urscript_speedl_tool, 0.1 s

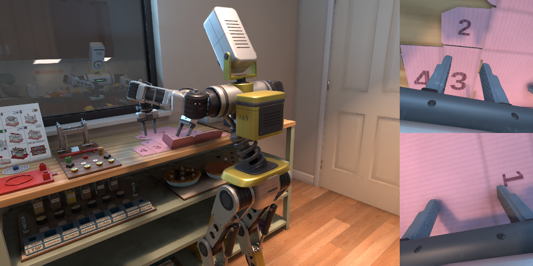R -124 435 1518, -42 86 -30, -58 0 82, 89. L -292 382 1439, 6 100 3, 87 -7 48, 44. Base. Camera 453, -1 27 96, 100 4 0

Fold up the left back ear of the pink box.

speedl(in_tool([0.000, 0.000, 0.000, 0.00, 0.00, 0.00]), a=5) # right
rq_move(46) # right
speedl(in_tool([0.049, -0.107, 0.055, -0.06, 0.01, 0.07]), a=5) # left
rq_move(152) # left
set_base([0.000, 0.000, 0.00])
